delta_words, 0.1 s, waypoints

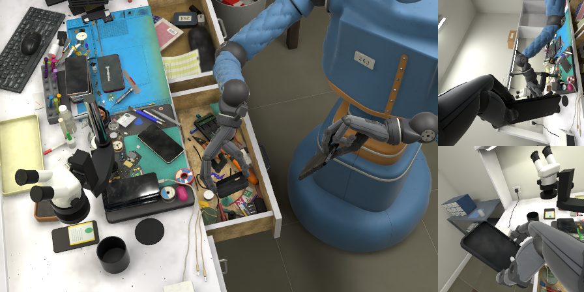R -13 1460 840, 40 60 -69, -91 21 -35, 72, tips 17 3 123, 28 92 124, 6 92 125, -14 43 56. L 226 1331 841, -72 55 -43, 69 47 -55, 3, tips 17 -36 123, 24 -55 125, 6 -56 124, -13 -42 56. Camera 1709, -2 84 54, 100 3 0

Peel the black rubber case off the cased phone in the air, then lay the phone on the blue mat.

R left 42 up 18 away 8 tipaway 10 cw 7 tipleft 6 close 15t503538494i498478499m499482498r500500500 L right 18 down 3 near 30 tipaway 6 ccw 1 tipleft 11 close 3t505468484i498519491m500515492r500500500
